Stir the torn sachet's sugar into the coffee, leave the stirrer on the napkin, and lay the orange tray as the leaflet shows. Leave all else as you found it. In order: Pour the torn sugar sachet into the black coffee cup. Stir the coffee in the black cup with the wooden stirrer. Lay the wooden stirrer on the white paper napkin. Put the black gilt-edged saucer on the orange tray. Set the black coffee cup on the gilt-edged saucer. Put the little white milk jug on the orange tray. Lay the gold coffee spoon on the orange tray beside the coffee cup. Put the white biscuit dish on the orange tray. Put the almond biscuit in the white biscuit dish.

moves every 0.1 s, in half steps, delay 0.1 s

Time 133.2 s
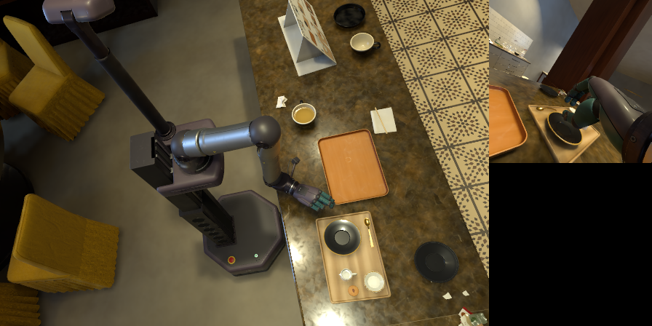C563 R502852363563569464555428458016t515531624i523562625m506563625r490540566l478539560e460750392

R467532457
R481522479497504503500
hold
hold
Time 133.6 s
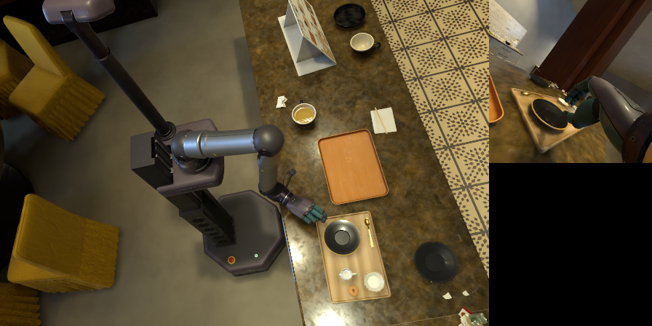C563 R495858353558569457556428458018t515530624i523563625m506563625r490540566l478539560e461756388

hold
hold
hold
hold
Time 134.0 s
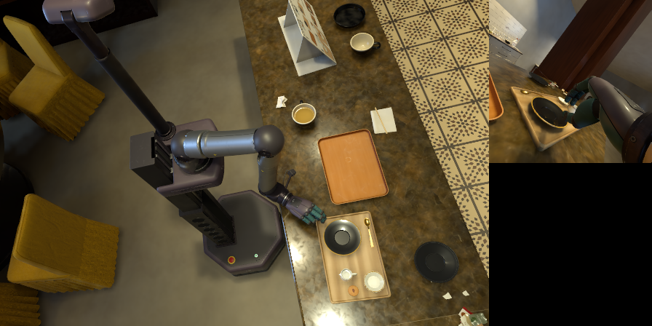C563 R495858353557570457556428458018t515530624i523563625m506563625r490540566l478539560e461756388

hold
hold
R505520496
R510540492
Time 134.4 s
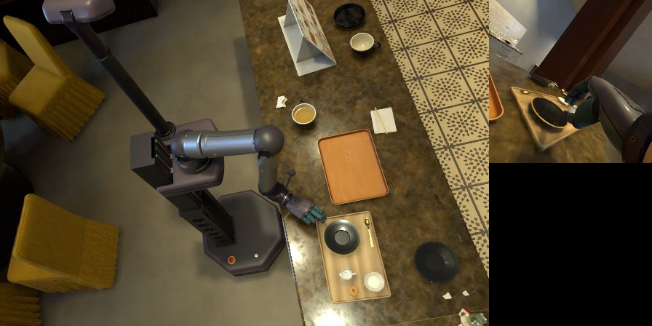C563 R495858353557570457556428458018t515530624i523563625m506563625r490540566l478539560e461757388

R515562488
R515570488
R513570489
R513562489
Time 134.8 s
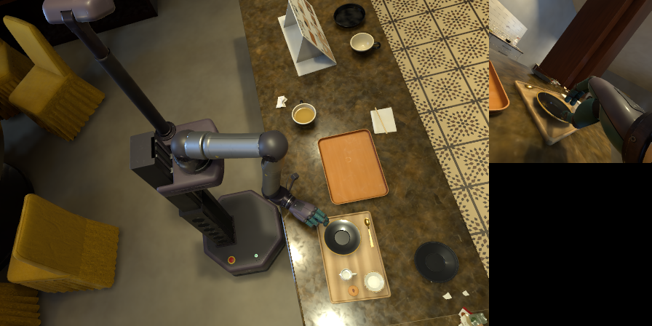C563 R497867352557570457556428458018t515530624i523563625m506563625r490540566l478539560e464765387

R514540486
R516520485
R511506489
R504502494
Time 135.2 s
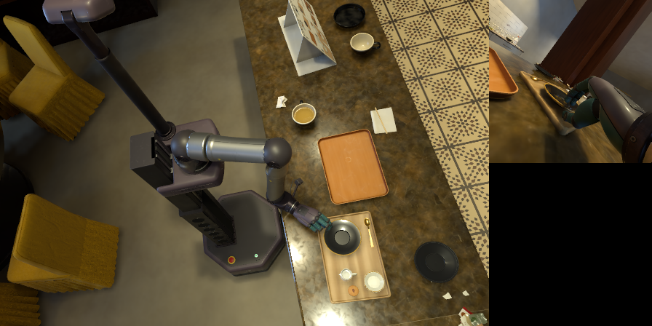C563 R501875349557569457556428458018t515530624i523563625m506563625r490540566l478539560e465773385

hold
hold
hold
Rt500505500i500496500m500496500
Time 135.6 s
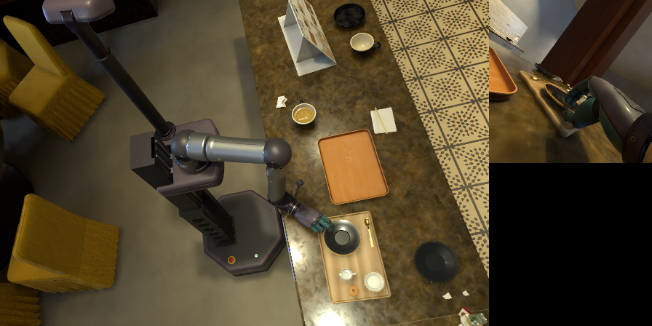C563 R501876349557570457556428458017t515530624i523563625m506563625r490540566l478539560e465773385

hold
Rt500505500i500495500m500496500
Rt500504500i500495500m500496500
Rt500504500i500495500m500496500
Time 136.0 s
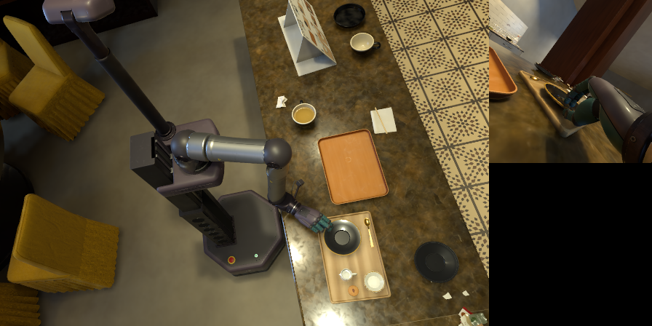C563 R501876349557570457556428458009t515535624i523559625m506560625r490540566l478539560e465773385

Rt500499500i500495500m500496500
Ri500495500m500496500
Rm500495500
Rt500503499i500499499m499500500
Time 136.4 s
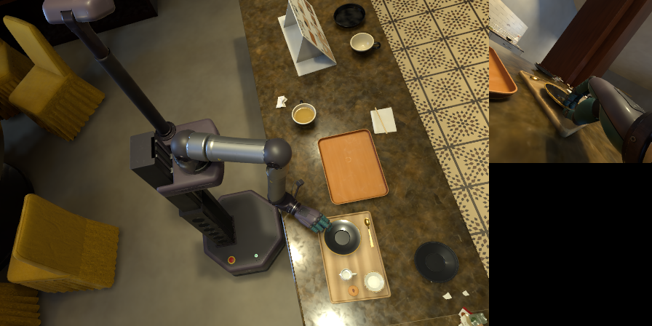C563 R501876349557570457556428458003t515535625i524552626m506554625r490540566l478539560e465773385

Rt501516495i498494497m499496497r500500499l501500499
Rt503528489i497488494m499491494r500500497l501500497
Rt504533484i496483492m499486492
Rr500500497l501500497
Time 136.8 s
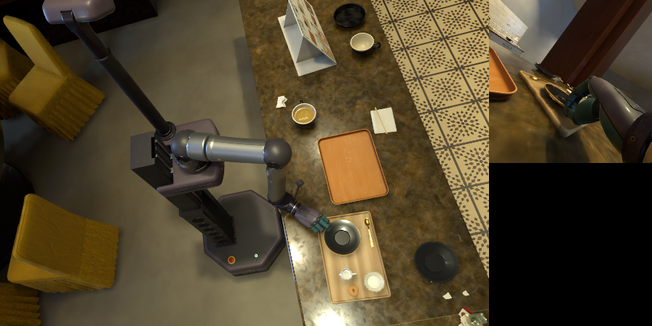C563 R501876349557569457556428458000t515539624i523551625m506552624r490540565l479539558e465773385

Ri496483492r500500497
Rm498486492l500500498
R498498501500500500500r500500497l500500498
R499484498496500495500
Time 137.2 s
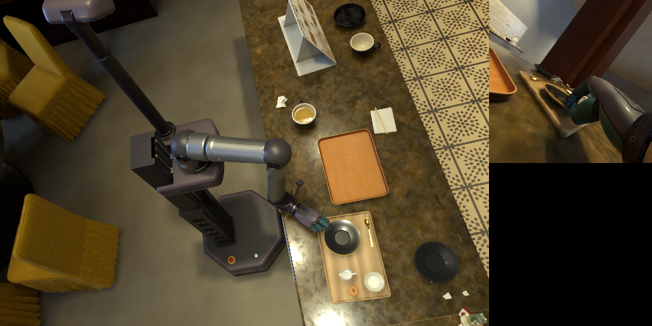C563 R501875349558569456555428458000t515539624i522550625m507552624r490540561l479539555e465774385

R503466497492500490500r500501497l500501498
R506442493487500483500
R508424493483500477500
R508418493482500475500m501488493r500501498l500501498
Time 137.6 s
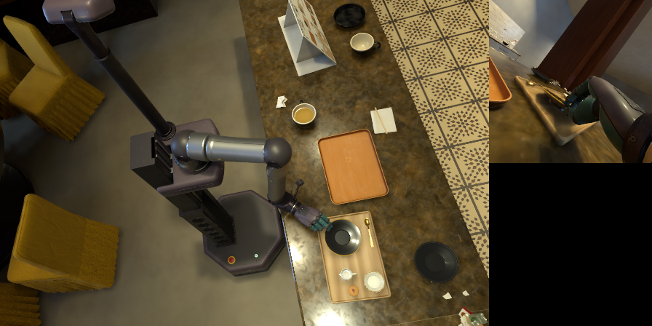C563 R502869348562563453550422462000t515540623i523551625m504550623r490541558l479540553e465772386

R506422493483500477500
R505434496487500482500
R504440500489500487500t504528486i496481491r499502499
R509440518495496491500
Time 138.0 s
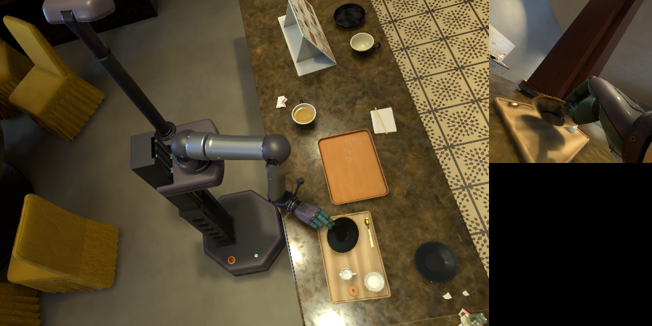C563 R504857347569551448541414470000t515541623i523552625m504551624r490542556l478541551e465769387

R516434537496490495500m501486491l500501500
R527432567499482496500
R536438591499476498500
R545448609500472500500
